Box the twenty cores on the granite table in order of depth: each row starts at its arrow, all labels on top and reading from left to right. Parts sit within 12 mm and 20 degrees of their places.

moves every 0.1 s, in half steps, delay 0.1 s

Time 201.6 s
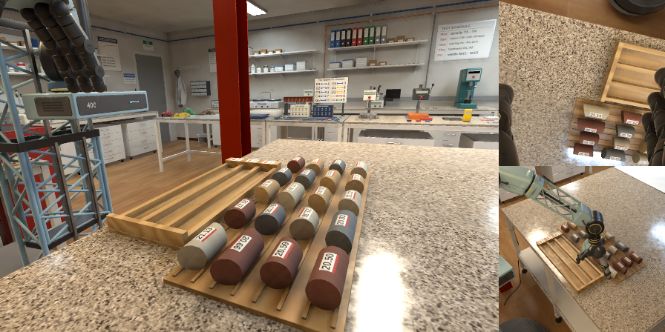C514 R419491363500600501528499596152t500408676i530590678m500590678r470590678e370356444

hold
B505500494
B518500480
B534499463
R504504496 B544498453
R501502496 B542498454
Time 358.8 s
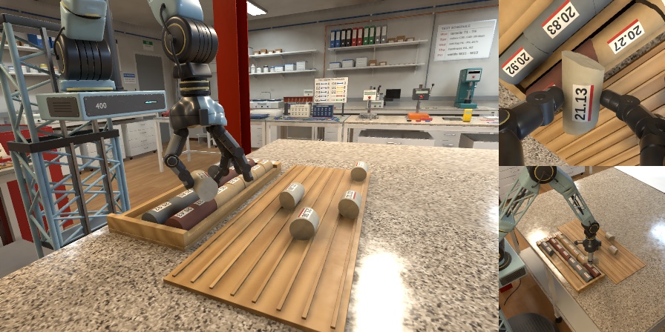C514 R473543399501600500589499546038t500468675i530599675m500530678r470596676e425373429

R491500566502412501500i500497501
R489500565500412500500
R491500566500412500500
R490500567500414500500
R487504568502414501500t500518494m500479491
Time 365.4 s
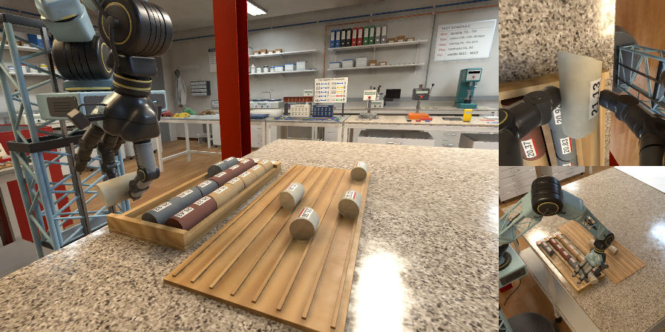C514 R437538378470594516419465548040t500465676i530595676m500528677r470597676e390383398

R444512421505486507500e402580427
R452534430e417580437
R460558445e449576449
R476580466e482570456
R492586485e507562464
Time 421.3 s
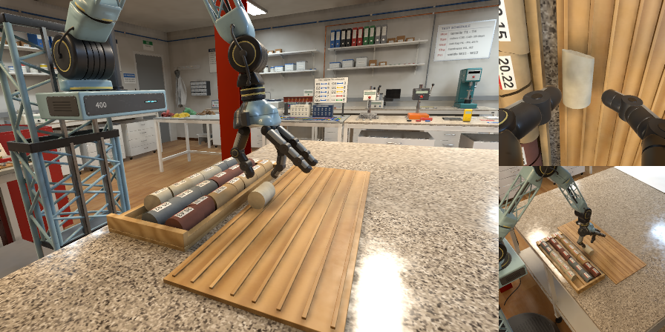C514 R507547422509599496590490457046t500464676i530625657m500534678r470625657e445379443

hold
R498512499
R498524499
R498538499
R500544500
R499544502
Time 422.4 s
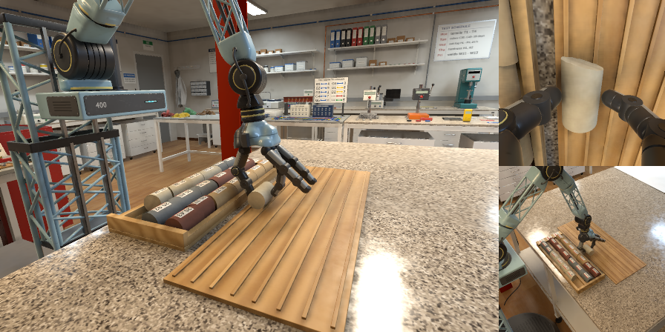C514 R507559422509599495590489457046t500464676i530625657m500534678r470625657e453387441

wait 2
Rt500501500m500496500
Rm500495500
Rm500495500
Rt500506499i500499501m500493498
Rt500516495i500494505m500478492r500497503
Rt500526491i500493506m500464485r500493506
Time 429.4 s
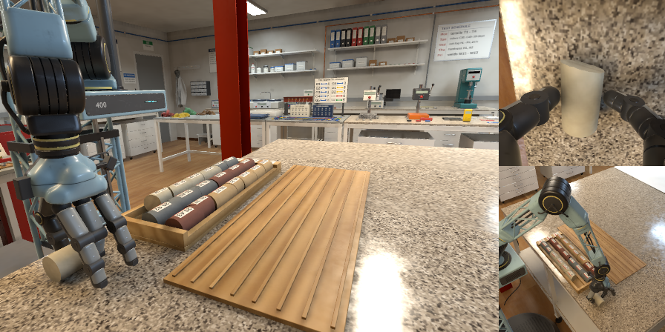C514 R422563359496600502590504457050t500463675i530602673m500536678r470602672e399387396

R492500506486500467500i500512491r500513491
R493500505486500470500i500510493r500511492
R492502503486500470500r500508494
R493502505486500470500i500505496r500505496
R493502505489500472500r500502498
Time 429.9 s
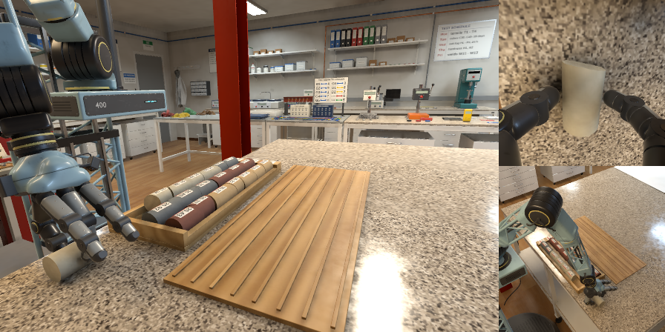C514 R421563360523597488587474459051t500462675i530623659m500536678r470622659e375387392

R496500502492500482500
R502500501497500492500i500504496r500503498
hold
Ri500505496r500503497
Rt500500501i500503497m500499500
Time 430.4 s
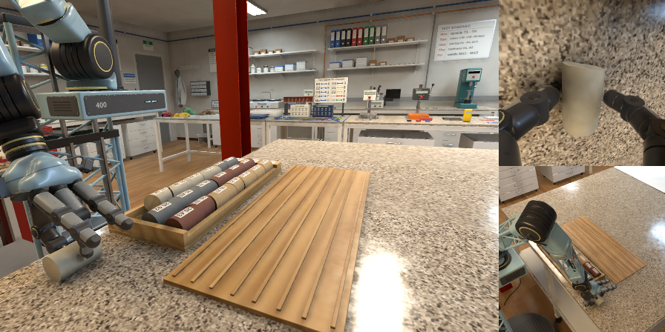C514 R420562360535592483583461460050t500462675i530621660m500536678r470623658e361390390

Rt500504501m500495500
Rt500507501i500501499m500492500
Rt500510500m500490500
Rt500505499i500499501m500491498r500498502
Rt500513495i500494505m500476491r500493506
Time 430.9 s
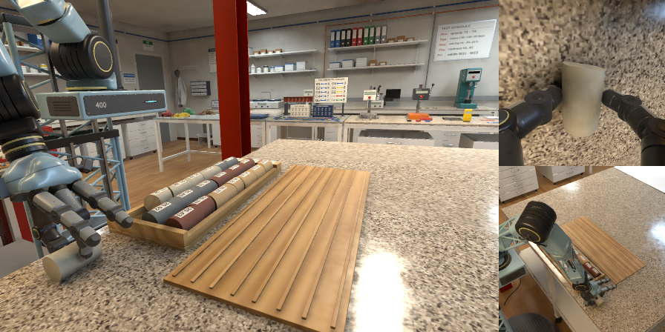C514 R420563360535592483583461460043t500466676i530625657m500533679r470625657e361390390

Rt500522491i500493506m500462483r500493506
Rt500525491i500492506m500461483r500492506
Rt500527490i500492506m500460483r500492506
R500500500503500508500i500492506r500492506
R501500498510500519500i500492505r500492505
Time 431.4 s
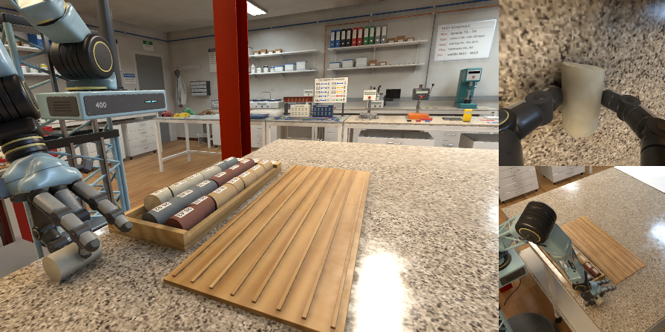C514 R420563360535592483583461460040t500467675i530616664m500531678r470616664e360390390

R508498497513500527500t500526491i500492505r500492505
R508498497514500530500i500492505r500492505
R508500497514500530500i500492505r500492505e601490518
R508500497515500534500i500492505m500459483r500492505e587500512
R508500497520500541500i500493504r500493503e594512507
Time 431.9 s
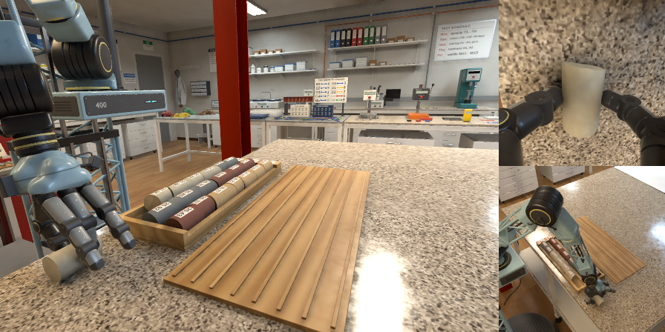C514 R421562360516598493589483457040t500468675i530604672m500531678r470604672e381386393

R510502495521500547500e604524502
R512502495519500542500e593530498
R508502497514500533500r500497501
R501502498508500518500
hold
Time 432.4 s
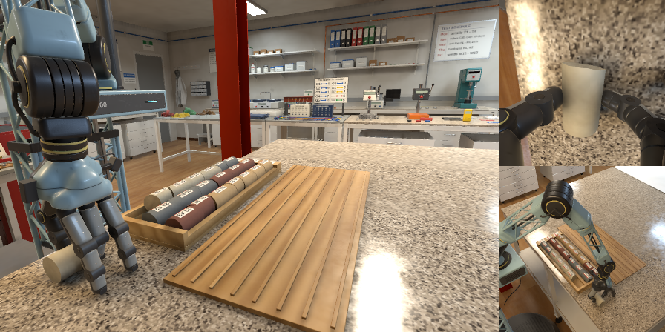C514 R423562359483598509588520457040t500468675i530598676m500531678r470596675e402391394

R499502502
hold
Rt500520494m500468488r500499501
Rt500507498m500489497r500499500
Rt500499500i500501500m500500501r500500499
Ri500501500m500501500r500500499
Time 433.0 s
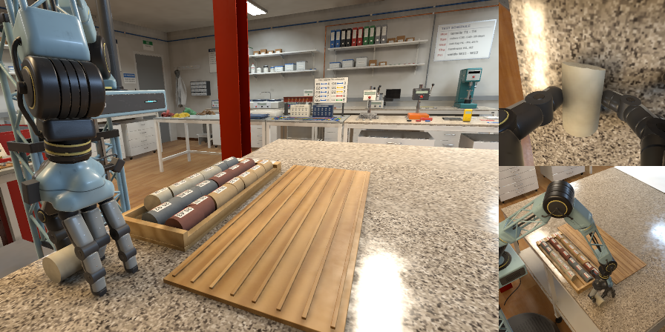C514 R423562359481598509588521458041t500467675i530598675m500532678r470596675e403392394

Rt500499500i500499500r500501500
Rt500499500i500500499m500500499
Rt500497500m500502500r500500501
Rt500497500m500502500
Ri500499501m500502500
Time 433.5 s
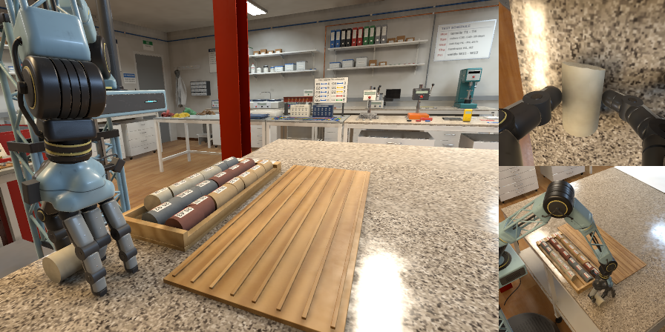C514 R423562359481598510588522458047t500464675i530598675m500534678r470597675e403392394

Rt500499500i500498501r500499500
R500502500500500500500
R499502502497500492500i500499501
R495502503490500481500i500499501
R490500505483500467500i500500501
R489498507478498455500i500512493r500512494
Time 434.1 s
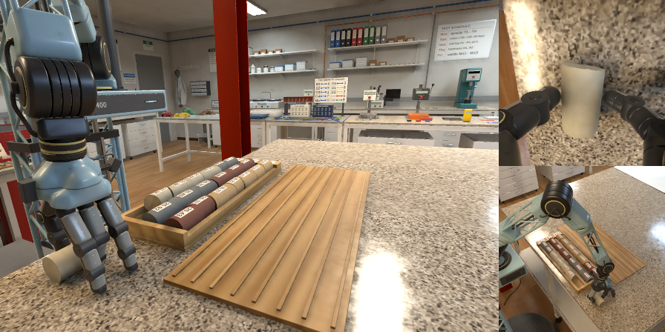C514 R422563359489599505589512457050t500463675i530597676m500536678r470596675e400390394

R488498505479500453500t500499500i500516491r500520489
R489498504481500458500i500515491
R492500503483500462500i500512491r500514490
R493500505483500464500r500509493
R492500503486500470500i500505496r500507494
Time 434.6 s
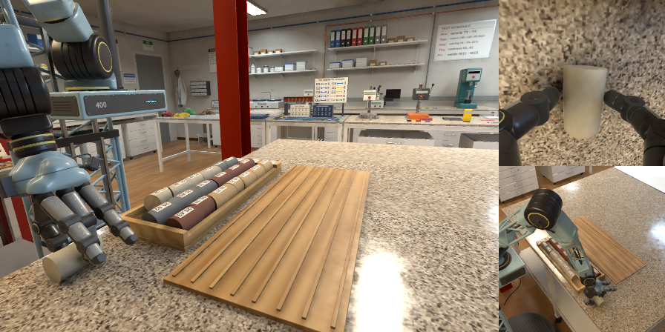C514 R421563360524596488587473458051t500462675i530614666m500536678r470616663e376387392

R496500502490500481500r500505496
hold
Rt500499501i500505496
Ri500505496
Ri500505496
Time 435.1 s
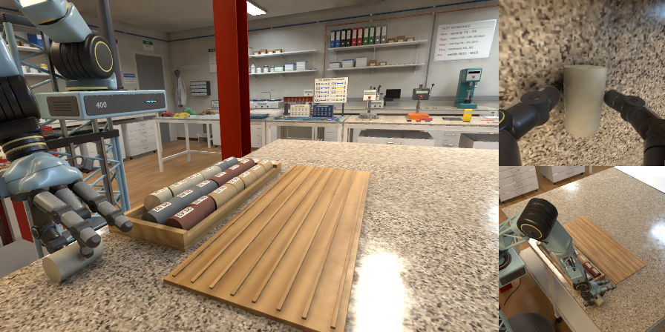C514 R420563360535592483583462460050t500463675i530618663m500536678r470623658e364389390

Ri500504496
Rt500500501i500504496m500499500r500502499
Rt500504500i500503497m500495500
Rt500507500m500492500
Rt500505500m500499500
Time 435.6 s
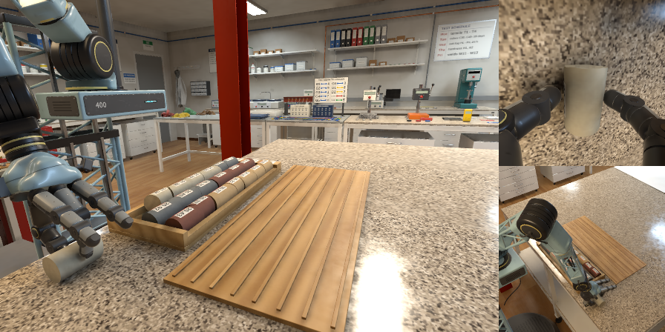C514 R420563360535592483583461460047t500464676i530624657m500535678r470625657e363389390

Rt500505500m500501500
Rt500503499m500493498
Rt500512496i500495504m500476493r500496503
Rt500521492i500493506m500462486r500493506
Rt500526490i500493506m500458483r500493506
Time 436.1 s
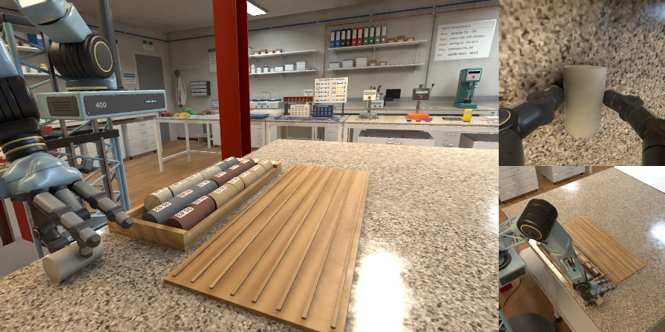C514 R420563360535592483583461460041t500469676i530622659m500533678r470622659e363390390

R501500498505500507500i500492506r500492506
R504498498508500518500i500492506r500492506
R507498498513500527500i500492506r500492506
R510498498517500536500i500492505m500458483r500492505e595486515
R508500497519500540500i500492505r500492505e593496511
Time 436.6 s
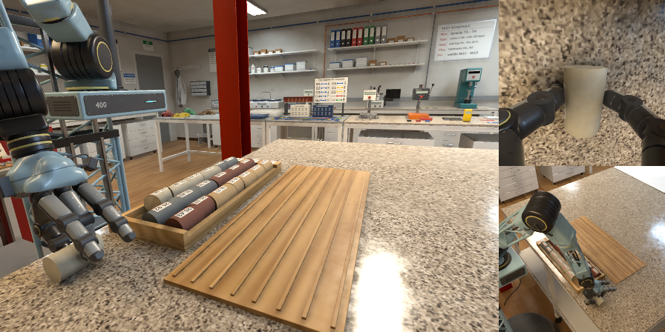C514 R421563360523597489587475458040t500470675i530611668m500533678r470611668e372387392

R509502492521500547500i500492505r500492505e603510506
R511502493524500552500i500492505r500492504e609526499
R510502495522500545500e595532494
R505504497515500534500e572532493
R501504498509500521500r500495502
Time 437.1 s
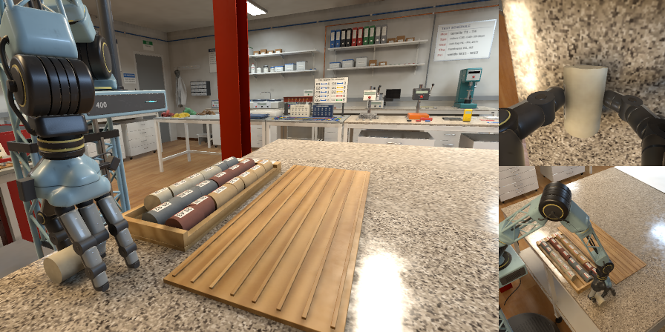C514 R423562359486599507589516458040t500470675i530600675m500533678r470599674e395390393

hold
hold
hold
R500500500500500500500
hold
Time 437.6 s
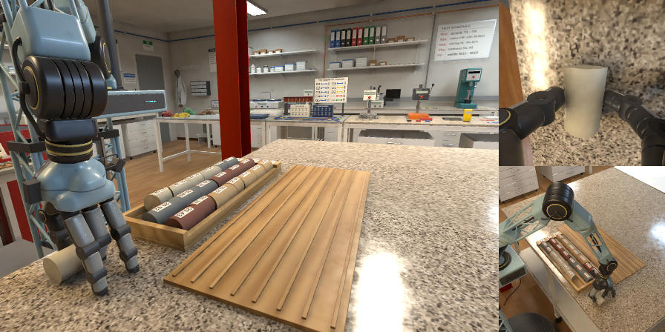C514 R423562359480598509588522458040t500470675i530599675m500533678r470597675e400393392

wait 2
Rt500516495m500471491
Rt500504499m500493499r500499500
Rt500499500m500500501r500501500
Rm500501500r500501500
Rt500499500
Rt500499500m500500499r500499500
Rt500497500m500502500
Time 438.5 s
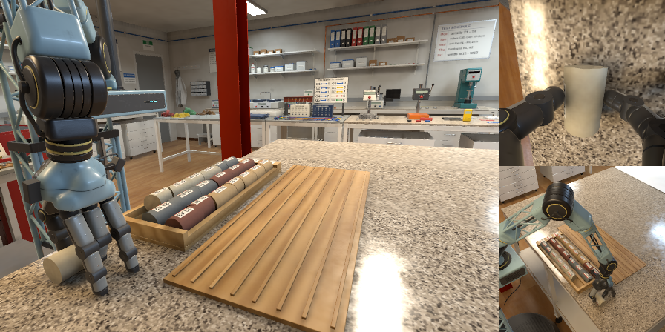C514 R423562359481598509588522458044t500468675i530599675m500535678r470597675e399392392

Rm500502500
Rm500502500
Rm500500499
R499500502498500499500m500499500
R496502502495500490500
R492502503490500478500
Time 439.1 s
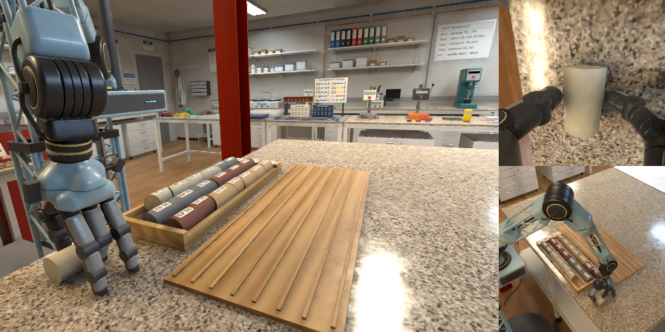C514 R423562359481598509588521458048t500465675i530599675m500537678r470596675e399392392

R488502505483500462500t500498500i500507496r500508496
R486498507476500451500i500511494r500512494
R488498508476500451500
R489498507478500455500
R492500503481500460500i500502498r500503498
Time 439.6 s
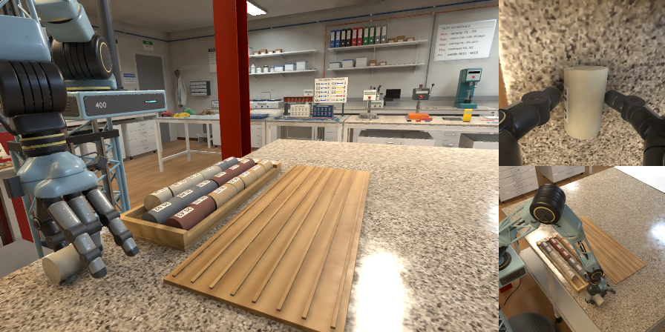C514 R421563360512599494590487457050t500463675i530609670m500536678r470606671e382387393

R492500503485500466500i500505496r500509494
R496500502490500475500r500509494
hold
Ri500506495r500505497
Rt500499501i500506496
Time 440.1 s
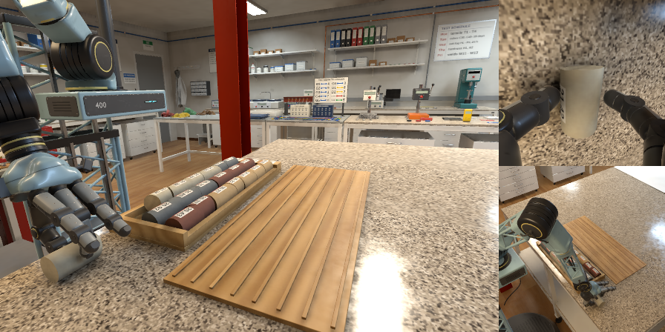C514 R420563360535592483583461460050t500463675i530610669m500536678r470616664e364389390

Ri500513490r500508494
Ri500514488m500496500
Rm500492500
Rm500489500
Rt500504500i500505496m500496499
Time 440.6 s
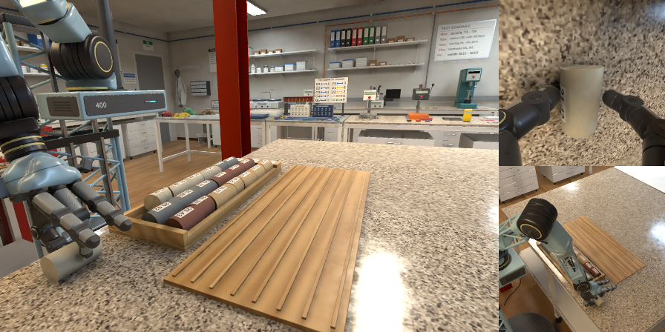C514 R420563360535592483583461460047t500463676i530619662m500533678r470623659e364389390

Rt500513497i500502498m500484494r500498501
Rt500523493i500498501m500471487r500495504
Rt500527491i500494505m500463484r500492507
Ri500494505r500493505
R503500500503500505500t500528491i500495503m500462484r500495504
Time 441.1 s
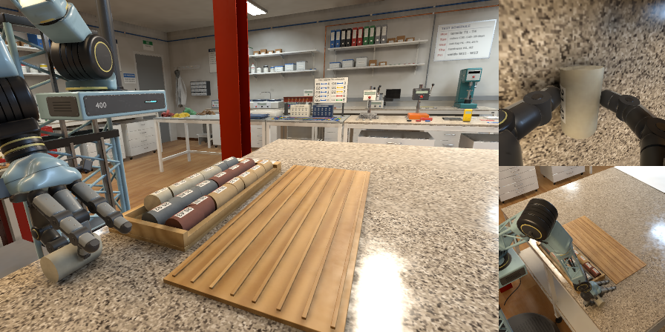C514 R420563360535592483583461460041t500466675i530615665m500530677r470616665e364390390

R504500498507500516500i500496503r500495503
R507498498513500527500i500496502r500493504
R510498495517500538500i500494503r500495503
R510500495522500545500t500526491i500496502m500461483r500494504e606498512
R511500493524500552500i500494503r500493504e608514503
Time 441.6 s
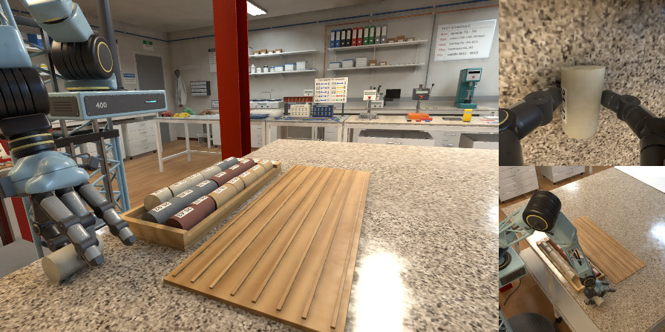C514 R421563360519598491588479458040t500467675i530607670m500530678r470606671e376387392

R511502493524500552500i500493504r500495503
R510502495520500544500
R507502498514500530500i500494503r500499500
R500502500507500516500
hold
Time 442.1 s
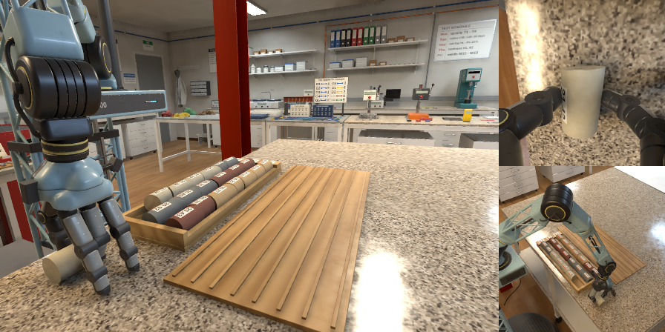C514 R423563359483598509589520458040t500467675i530599675m500530678r470601674e397392392

R499502502i500497501r500496502
hold
Rt500517495i500498501m500473491r500497502
Rt500504499i500500501m500493499r500500499
Rt500499500i500501500m500501500r500501499
hold
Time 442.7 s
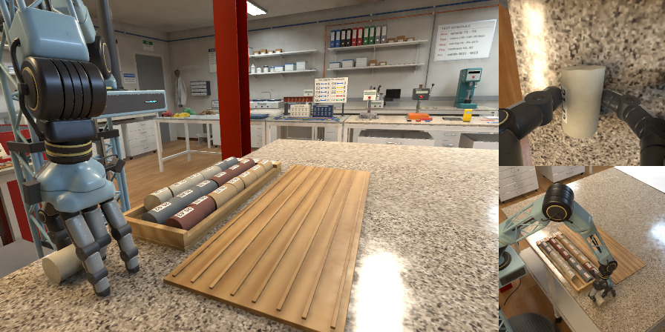C514 R423562359481598509588521458041t500467675i530599675m500531678r470601674e398393392

R499502502500500503500t500499500
Rt500499500m500499500
R500502500t500497500m500501500
Rt500496500
Rt500498500m500501499
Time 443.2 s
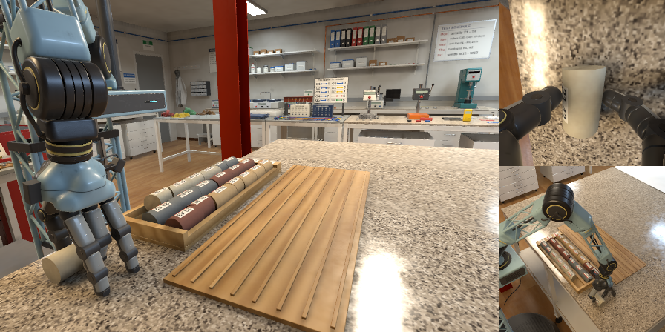C514 R423562359480598509588522458047t500464675i530600674m500534678r470601673e399393392

Ri500499500
R500502500498500499500t500501500
R497502500495500490500
R495500503490500478500
R490498505482500463500i500502499m500500501r500502500
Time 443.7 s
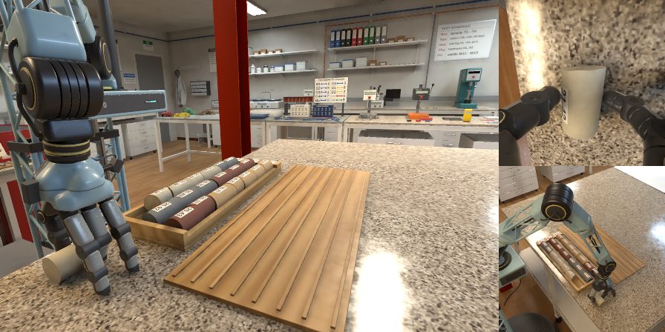C514 R423563359485599507589517458048t500463675i530599674m500535677r470601673e397392392

R486498507476500451500t500499500i500513492m500501501r500512493
R486498507476500448500i500516490r500516490
R488500505476500451500i500515491r500512491
R492500503480500459500i500510494r500509493
R493500505486500467500i500508494r500506495
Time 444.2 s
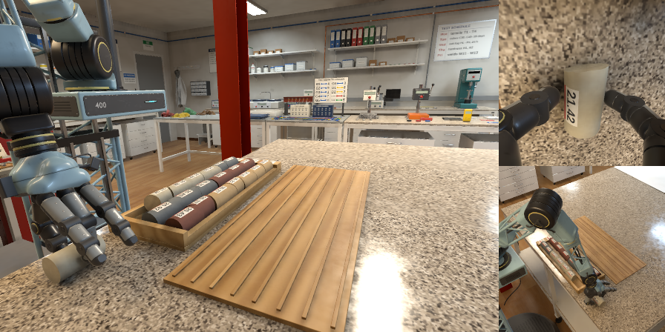C514 R421563360524596488587473459050t500462675i530615665m500536678r470616664e377387393

R496500502491500479500
Ri500503497
Rt500499501i500505496
Ri500505496
Ri500505496
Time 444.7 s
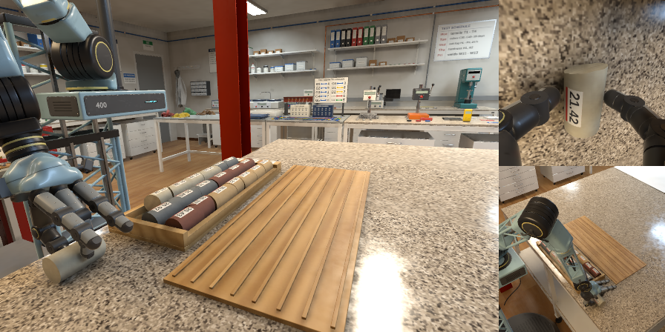C514 R420563360535592483583462461050t500463675i530619662m500536678r470621660e365389390

Rt500500501i500505496m500498500r500503497
R500502500t500503501m500495500
Rt500507500m500496500r500503497
Rt500505500m500500499
Rt500506500
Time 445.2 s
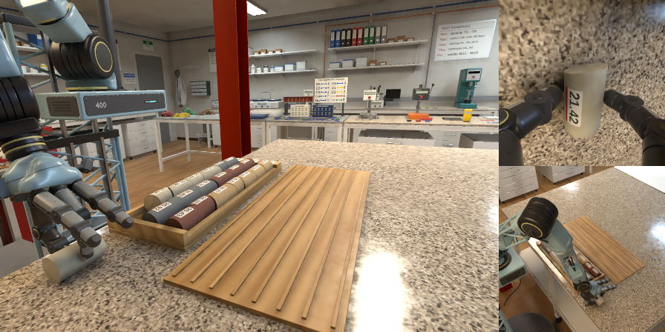C514 R420563360535592483583461461045t500467676i530624657m500535679r470624657e365389390

Rt500503499m500494499
Rt500512496i500496503m500477494r500496504
Rt500521492i500493506m500463487r500493506
Rt500526490i500493506m500457483r500493506
R500500500505500507500i500492506m500459483r500492506
